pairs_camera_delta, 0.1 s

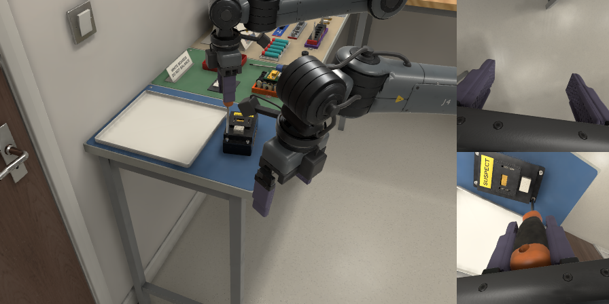R -4 -147 1035, 1 77 64, 27 61 -74, 34. L 90 62 691, -7 68 73, 74 -45 49, 94. Base. Camera 742, -1 -77 -64

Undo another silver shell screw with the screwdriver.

R: position x=+0 y=+0 z=+0 rotation rx=+0.8 ry=+19.8 rz=+16.8 grip=-34 | L: position x=+0 y=+0 z=+0 | base forward=+0 left=+0 turn_left=+0.0
